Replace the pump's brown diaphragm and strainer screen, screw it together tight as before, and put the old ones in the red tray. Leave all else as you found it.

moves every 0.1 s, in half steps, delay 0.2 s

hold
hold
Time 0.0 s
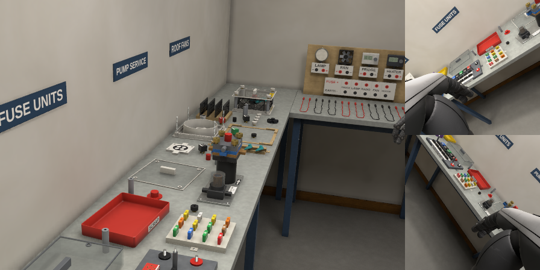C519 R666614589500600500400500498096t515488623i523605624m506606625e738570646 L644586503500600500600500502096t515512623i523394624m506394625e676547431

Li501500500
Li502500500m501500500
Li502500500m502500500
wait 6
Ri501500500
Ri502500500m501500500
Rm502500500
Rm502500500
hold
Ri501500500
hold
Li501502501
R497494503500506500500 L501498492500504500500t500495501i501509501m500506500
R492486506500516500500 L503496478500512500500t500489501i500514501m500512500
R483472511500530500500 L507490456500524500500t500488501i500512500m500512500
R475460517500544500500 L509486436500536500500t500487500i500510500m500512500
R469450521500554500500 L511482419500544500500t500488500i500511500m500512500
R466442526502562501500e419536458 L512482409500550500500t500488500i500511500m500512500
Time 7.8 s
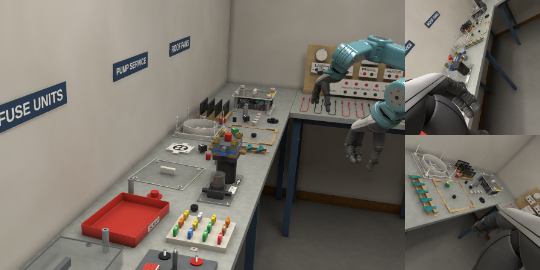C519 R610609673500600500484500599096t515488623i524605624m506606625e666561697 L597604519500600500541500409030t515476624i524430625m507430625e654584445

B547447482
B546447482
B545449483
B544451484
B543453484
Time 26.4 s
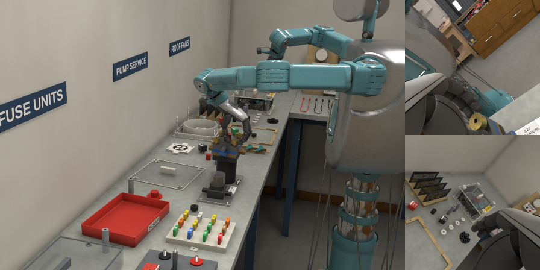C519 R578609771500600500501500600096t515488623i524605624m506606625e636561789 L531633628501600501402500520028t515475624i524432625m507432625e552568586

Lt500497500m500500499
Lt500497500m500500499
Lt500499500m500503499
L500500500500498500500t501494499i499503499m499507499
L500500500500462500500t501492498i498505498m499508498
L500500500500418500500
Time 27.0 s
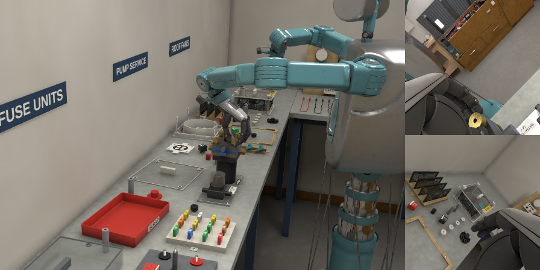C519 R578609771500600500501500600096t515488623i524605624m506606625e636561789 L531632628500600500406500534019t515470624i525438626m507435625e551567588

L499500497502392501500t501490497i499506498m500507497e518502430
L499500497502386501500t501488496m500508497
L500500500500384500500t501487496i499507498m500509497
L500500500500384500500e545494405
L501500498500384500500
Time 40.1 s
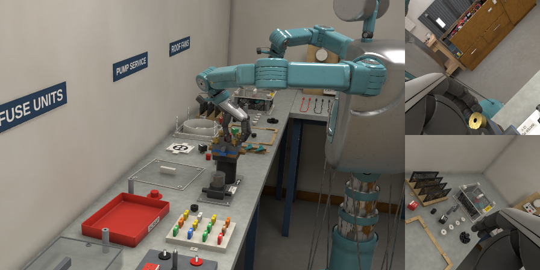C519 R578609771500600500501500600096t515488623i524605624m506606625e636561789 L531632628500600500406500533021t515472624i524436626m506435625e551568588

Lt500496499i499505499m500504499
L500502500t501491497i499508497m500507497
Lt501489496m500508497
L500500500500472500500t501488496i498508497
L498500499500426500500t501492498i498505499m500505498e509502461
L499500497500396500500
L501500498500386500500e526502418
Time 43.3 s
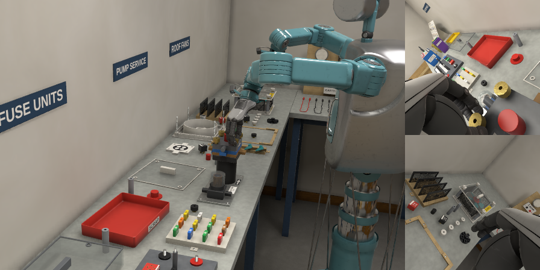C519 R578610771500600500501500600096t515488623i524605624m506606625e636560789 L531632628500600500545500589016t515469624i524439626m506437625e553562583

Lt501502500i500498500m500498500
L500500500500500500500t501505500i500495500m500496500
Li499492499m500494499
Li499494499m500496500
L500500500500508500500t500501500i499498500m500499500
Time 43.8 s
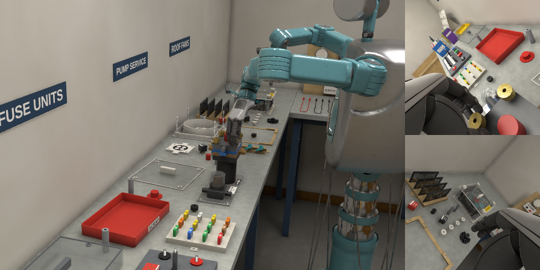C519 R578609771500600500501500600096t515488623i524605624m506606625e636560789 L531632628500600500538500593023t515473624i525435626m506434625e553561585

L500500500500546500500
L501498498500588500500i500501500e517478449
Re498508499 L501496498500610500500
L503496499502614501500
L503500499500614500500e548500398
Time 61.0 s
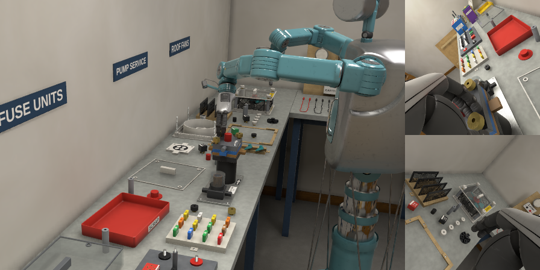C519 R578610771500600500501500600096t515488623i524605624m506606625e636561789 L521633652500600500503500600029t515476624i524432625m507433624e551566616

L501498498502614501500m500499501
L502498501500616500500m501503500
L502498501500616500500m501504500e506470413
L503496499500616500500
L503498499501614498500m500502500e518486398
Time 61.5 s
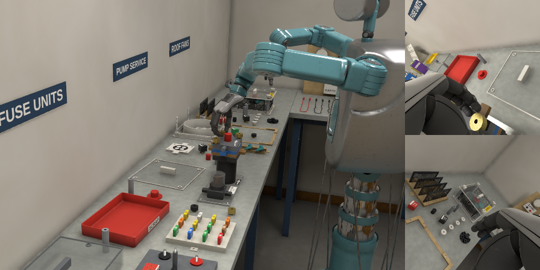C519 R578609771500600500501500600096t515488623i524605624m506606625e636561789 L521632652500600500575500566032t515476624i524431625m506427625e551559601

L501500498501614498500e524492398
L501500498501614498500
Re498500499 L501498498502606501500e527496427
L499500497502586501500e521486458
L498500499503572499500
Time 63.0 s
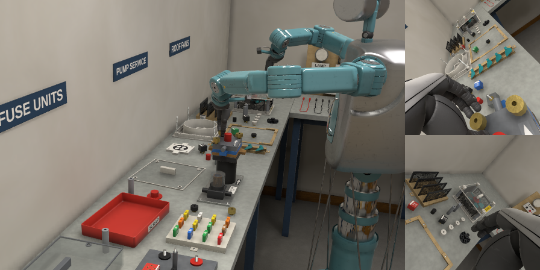C519 R578609771500600500501500600096t515488623i524605624m506606625e636561789 L522632651500600499495499400030t515476624i524431625m507431625e557570570

L499502502500616500500
L499502502499616502500e481496635
L499502502499616502500
L498500499497598503500t500496500i500504500m500504500
L500500500497562501500
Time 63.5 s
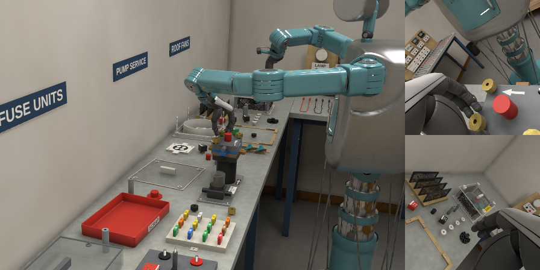C519 R578609771500600500501500600096t515488623i524605624m506606625e636561789 L522633651501600501413501451030t515476624i524431625m507431625e550576597

L498498499497530503500t500496500i500504500m500505500
Lt500496500i500504500m500505500
L498500499t500496500i500504500
Lt500497499i499500500m500500499
L498500499500500500500t500493498i499501499m500502498
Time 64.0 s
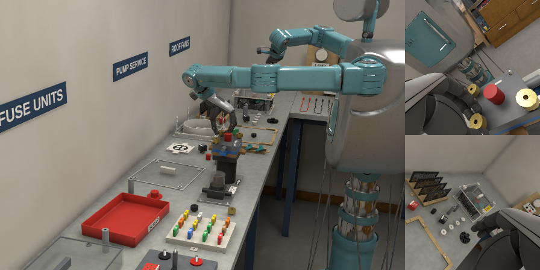C519 R578609771500600500501500600096t515488623i524605624m506606625e636561789 L522633651500600501400500499021t516472624i524436625m506436625e551576613

Lt501489497i499503499m500504498
Lt500492498i500503499
L500500500500496500500t500492498i500504499m500505499
L501500498499458502500e493494453
L501500498499414502500
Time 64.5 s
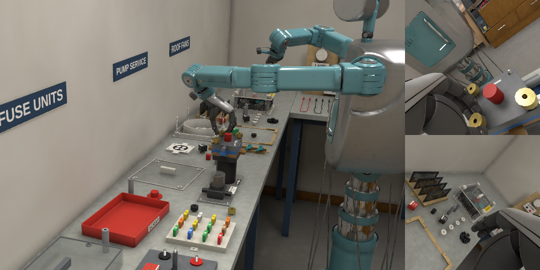C519 R578609771500600500501500600096t515488623i524605624m506606625e636561789 L521633651500600500400500500018t515470624i524437625m507436625e551576614

L501500498500390500500t501491498i499504499m499505498e499496373
L501500498501384498500t502490497i499505499m499506498
L501500498501384498500t503488497m499507498e521490370
L501500498502384501500
L503500499502390501500i499506498m500507497e532474399
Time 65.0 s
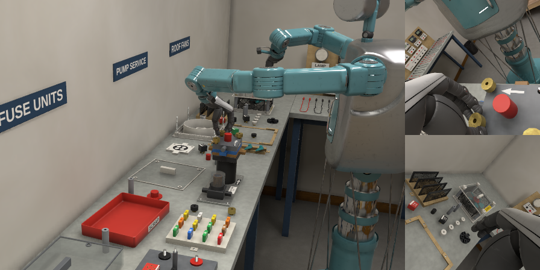C519 R578609771500600500501500600096t515488623i524605624m506606625e636561789 L522633651499600499425499434017t514469624i524438625m506437625e551575591

L501500498502398501500e530458426
L501500498503408499500
L503500499503422499500
L503500499500432500500e509450492
L503500499500436500500
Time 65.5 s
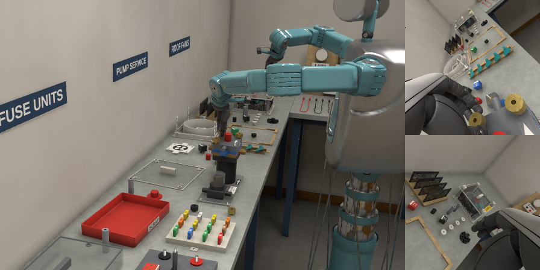C519 R578609771500600500501500600096t515488623i524605624m506606625e636561789 L522633651500600499510499400016t515469624i524438625m506437625e558567568

L504500499500434500500e503492497
L504500501500432500500e500528494
L502500501500430500500e494550498
L500500500500418500500
L500500500499400502500
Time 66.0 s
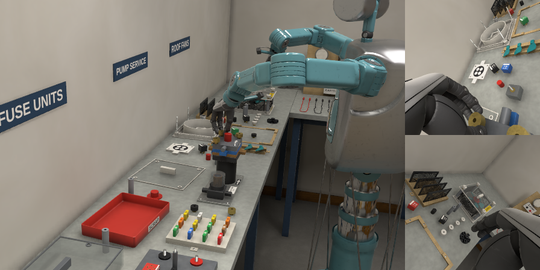C519 R578609771500600500501500600096t515488623i524605624m506606625e636561789 L522633651501600500565499424016t515468624i524438625m506436625e559562567

L500500500499388502500
L500500500499382502500
L500500500498382499500e472502607
L499500502498384499500
L500500500497384501500e487500606
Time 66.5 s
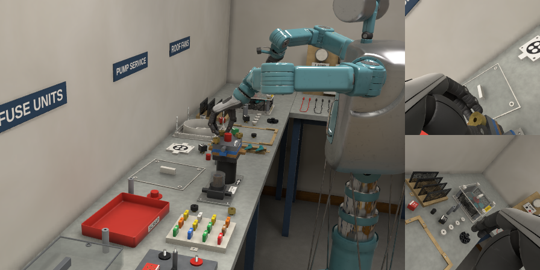C519 R578609771500600500501500600096t515488623i524605624m506606625e636562789 L522633651501600501600499502016t516468624i524437625m506437625e553569580

L500500500497384501500e495478606
L500500500498384499500e504458601
L500498500498386499500t500489497m500506498e509468590
L500498500499410502500t500495499i499503499m500503499
L500498500499448502500t500500499i500499500m500499500
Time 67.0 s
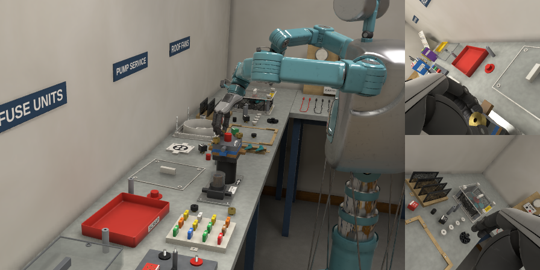C519 R578609771500600500501500600096t515488623i524605624m506606625e636561789 L522633652501600500547499588016t516469624i524438625m506438625e550565607

L501500498500478500500t500501500
L503500499t501501500i500498500m499499500
L504500499500498500500t501501500i500497500m499498500
Lt501503500i500496500m499496500
Lt501503500m499495499
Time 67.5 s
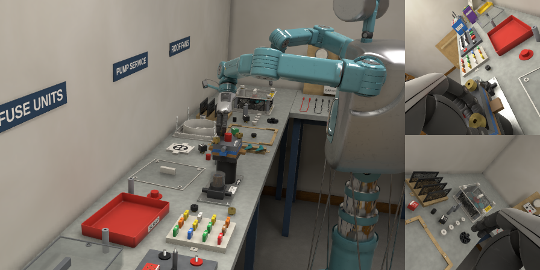C519 R578609771500600500501500600096t515488623i524605624m506606625e636561789 L521632652500600500504500600020t515471624i524436625m507436625e551565615

Lm499494499
L503500497500510500500
L503498497500550500500m498494501e498476474
L502496494502592501500
L501498496502612501500
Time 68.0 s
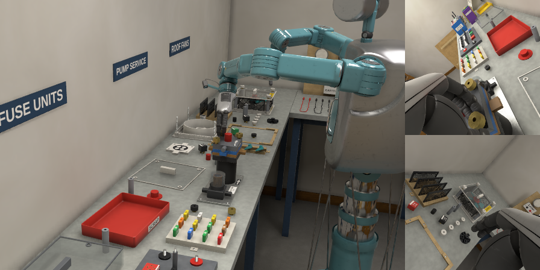C519 R578610771500600500501500600096t515488623i524605624m506606625e636561789 L521633652500600500506500600025t516474624i524433625m507434624e551565615

L502498501500616500500t499501500i500499500m501501500e502462427
L501498503500616500500m501502500
L502498501500614500500t499501500
L503500499501614498500i499499500e515486401
L501498498501614498500
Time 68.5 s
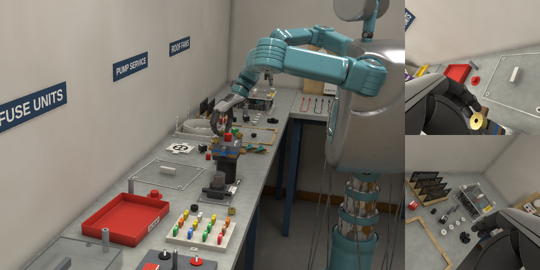C519 R578609771500600500501500600096t515488623i524605624m506606625e636561789 L522632652500600500585500553028t516475624i524432625m506430625e552556598

L501498498500614500500e527498403
L501500498502610501500e528498419
L499500497502592501500
L499500497501574498500e516474478
L498502499501564498500
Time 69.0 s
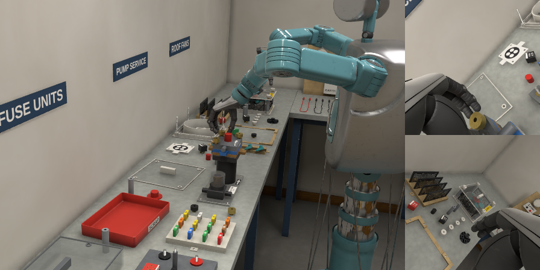C519 R578609771500600500501500600096t515488623i524605624m506606625e636561789 L522632651500600499589500455029t516475624i524431625m506431625e557554574

L496498501500560500500
L496498501502556501500e500520487
L496498501502554501500e495554477
L499502497500554500500e496572475
L501500498500560500500e494578485
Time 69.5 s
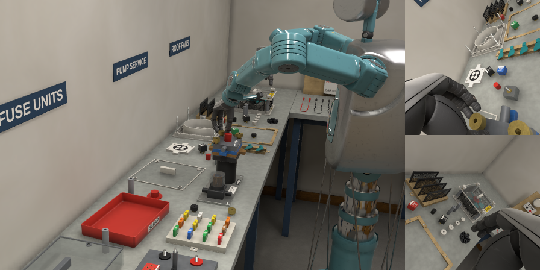C519 R578609771500600500501500600096t515488623i524605624m506606625e636561789 L522632651500600500548500412029t516475624i524431625m506431625e559551571

L501502498500576500500e490582505
L500502500500590500500
L499502502500602500500
L499500502499612502500
L500502500501616503500
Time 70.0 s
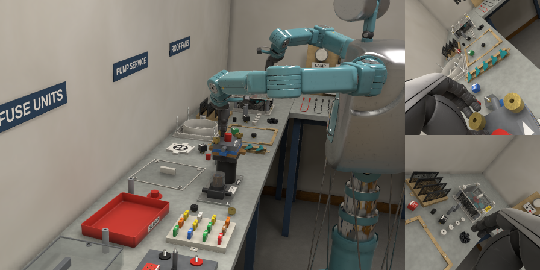C519 R578609771500600500501500600096t515488623i524605624m506606625e636561789 L522632651501600500488500401029t516475624i524431625m506431625e557570571

L500502500500616500500
L497504501497616501500e486496639
L499504502497614501500t500499500
L497498501497586501500t500496500i500503500m501504500
L498498499497548501500
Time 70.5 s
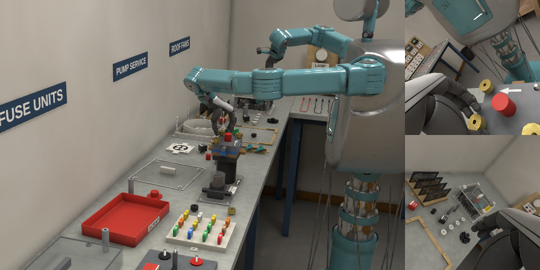C519 R578609771500600500501500600096t515488623i524605624m506606625e636561789 L522633651501600501409501459029t516475624i524431625m506431625e550576600

L497498497497520503500t499501500i500503500m500504500
Li500504500m500504500
L500500500t500502500m500504500
Li500504500
Lt500497500i500499500m499500500
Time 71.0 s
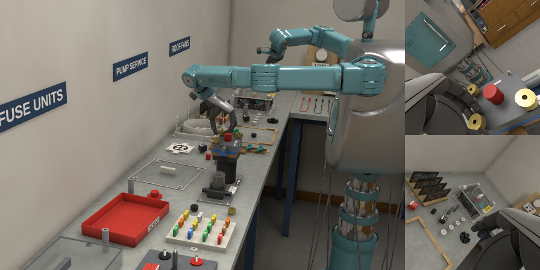C519 R578609771500600500501500600096t515488623i524605624m506606625e636561789 L522633651501600500400501500024t515474624i524435625m506436625e551575614

Lt501493499i500500499m500501499
Lt501488497i500503499m500504498
L498500499t501491497i500503499
Lt500496499i500501500m500503499
Lt500495499i499502500m500504499
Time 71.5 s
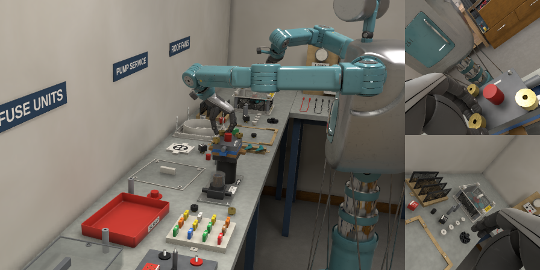C519 R578609771500600500501500600096t515488623i524605624m506606625e636561789 L522633651500600500400500500019t515471624i524437624m506437625e551575614

Lt500493499
Li499503499m500505498
Lt501491498i500504499m499506498
L498500499500482500500
L499502497502440501500e491494434
L501502498502402501500m500506498
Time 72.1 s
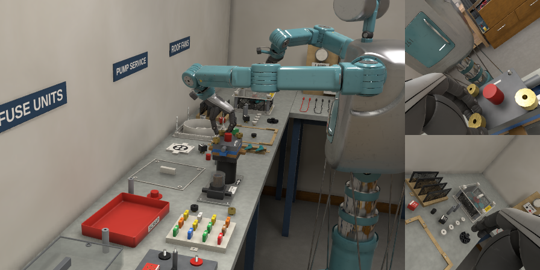C519 R578609771500600500501500600096t515488623i524605624m506606625e636561789 L521633651500600500400500499018t515471624i524438625m506438625e551575614

L501500498500386500500t501490498i499505499m500506498
L501500498500384500500t502489497i499506498m500507497e514492367
L501500498500384500500t502488497m500508497
L501500496503386499500e529478391
L499500496503392499500
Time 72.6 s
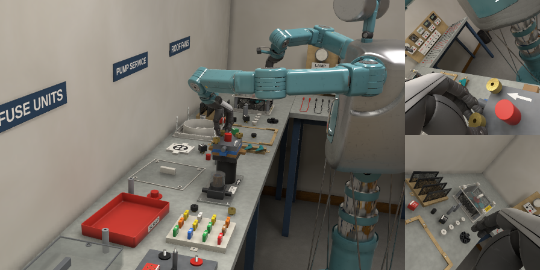C519 R578610771500600500501500600096t515488623i524605624m506606625e636561789 L522633651499600499438499422017t515470624i524438625m506438625e551574588

L501500498502400501500e528452436
L501502498502414501500
L501500498502428501500
L501500498501436498500
L503502497501438498500e505476498
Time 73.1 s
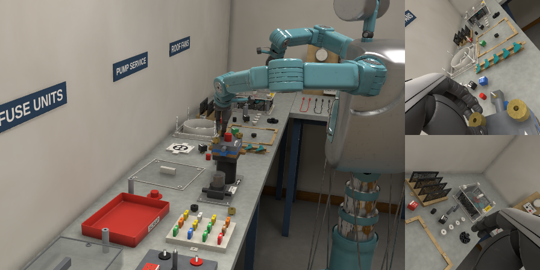C519 R578609771500600500501500600096t515488623i524605624m506606625e636561789 L522633651500600500521500402016t515469624i524437625m506438625e558565568

L503502499500434500500e503508492
L503502499500430500500
L503500499500426500500
L503500499498412499500
L502502501498396499500e474504559
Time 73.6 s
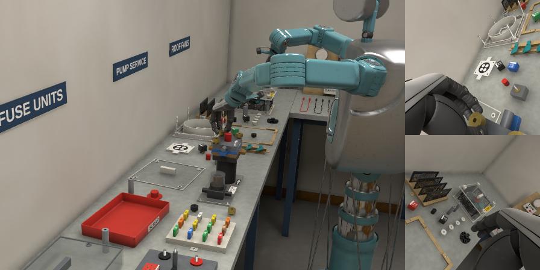C519 R578609771500600500501500600096t515488623i524605624m506606625e636561789 L522633651501600500572500431016t515469624i524437625m506438625e559561567

L500500500499386502500
L500500500499384502500e470506593
L500500500497384501500
L500500500498384499500e482514602
L500500500498384499500
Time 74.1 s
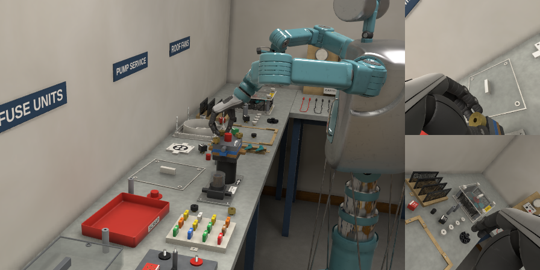C519 R578609771500600500501500600096t515488623i524605624m506606625e636561789 L522633651500600501598499519016t516469624i524437625m506438625e553563583

L500502500498384499500e499496597
L501502498498386499500e506468599
L500500500499390502500t500491497m500505498e509478584
L500498500499420502500t500496499i499502499m500502499
L500500500500458500500t500501500i500499500m500499500
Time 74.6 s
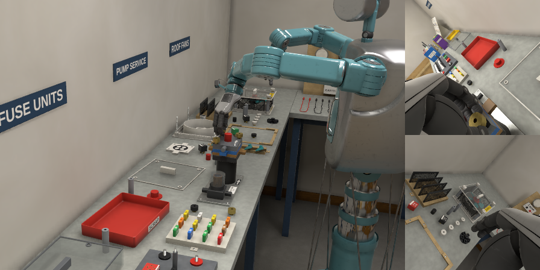C519 R578610771500600500501500600096t515488623i524605624m506606625e636561789 L521633651501600500532500595016t516470624i524438625m506439625e551563608

L500500500500484500500i500498500m500499500
Lt501501500i500498500m500498500
L503500499t501502500i500497500m499498500
Lt501504500i500496500m499496500
Lt500503500i500497500m499495500
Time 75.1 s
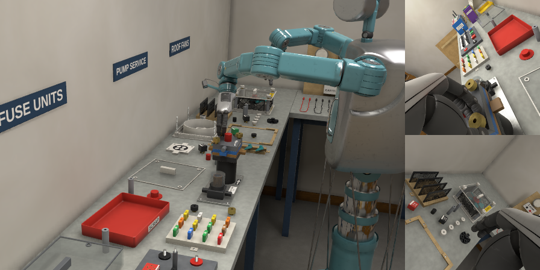C519 R578609771500600500501500600096t515488623i524605624m506606625e636561789 L521632652500600500503500600021t516472624i524436625m507437625e552564616

Li500499500
L503500497500520500500m499495500
L501498496500564500500m499495500e498470468
L501498496502600501500m499495501
L501496498502616501500
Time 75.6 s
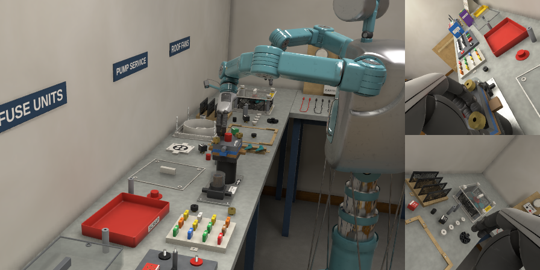C519 R578610771500600500501500600096t515488623i524605624m506606625e636561789 L522633652500600500514500599027t516475624i524433625m506434624e552564615

L502498501500616500500i500499500m500499500e503464425
L502498501500614500500i500499501m501500500
L502498501500614500500t499500500i500498501
L501498498500614500500e517488396
L501498498500614500500
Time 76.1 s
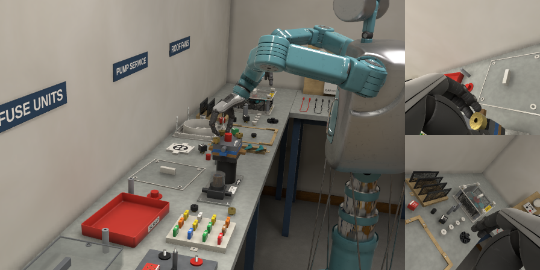C519 R578610771500600500501500600096t515488623i524605624m506606625e636561789 L522632652500600500592500539029t516475624i524432625m506430625e552554597

L501500498501616498500e527496408
L499500497503606499500
L499500497503584499500e521484458
L498500499500568500500
L497500501500562500500e507472504
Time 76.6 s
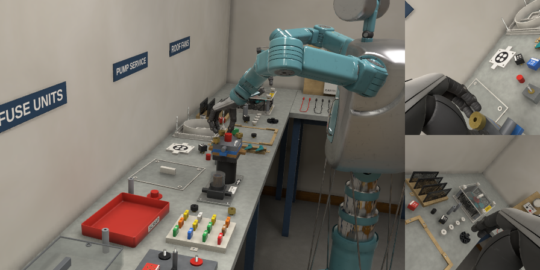C519 R578609771500600500501500600096t515488623i524605624m506606625e636561789 L522632651500600500583500444030t515475624i524431626m507430625e558553574

L496498499502558501500e504486501
L496498499502554501500e499526485
L498500499500552500500e495562473
L500502500500552500500e493576478
L500500500500558500500e494574485
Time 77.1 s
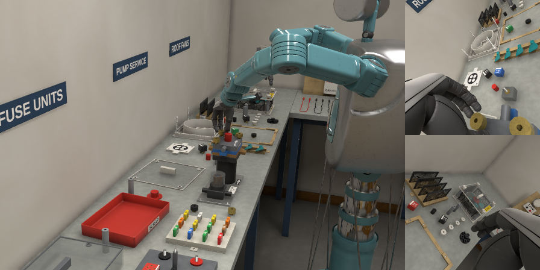C519 R578609771500600500501500600096t515488623i524605624m506606625e636561789 L522632651500600500543500410030t515475624i524431626m507430625e559550571

L500500500500574500500e487584508
L499500497500590500500
L499504497500602500500
L497500501501610503500
L501502503501616503500e470516612
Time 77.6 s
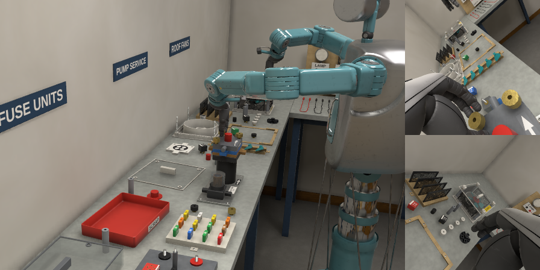C519 R578609771500600500501500600096t515488623i524605624m506606625e636561789 L522632650501600500479500402030t515475624i524431626m507430625e556570571

L501502503500616500500
L499502502497616501500e486498639
L497502501497614501500t500499500i500502500m500501500
L497498501497586503500t500495500i500506500m500505500
L500500500497548503500
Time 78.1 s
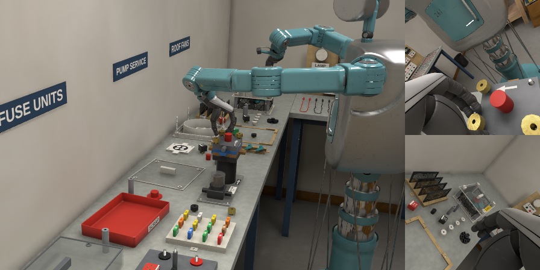C519 R578609771500600500501500600096t515488623i524605624m506606625e636561789 L522633651501600501405501468030t515475624i524431626m507430625e550575600

L499498497497520503500t500496500i500506500m500505500
Lt499500500i500501500m500502500
Lt500496499i499502499m500501499
Lt501491498i499503499m500502499
L498500499t501486496i499506498m500505498
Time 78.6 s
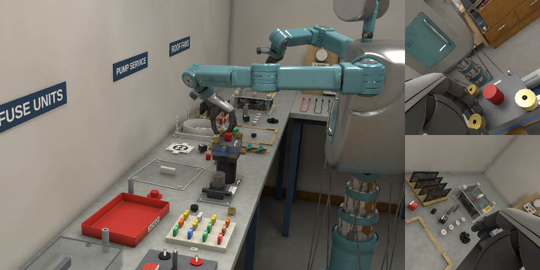C519 R578609771500600500501500600096t515488623i524605624m506606625e636561789 L522632651500600500400500500021t515473625i524437626m506436625e551575613

hold
Lt501487496i499507498m499506498
hold
hold
L502498501
hold
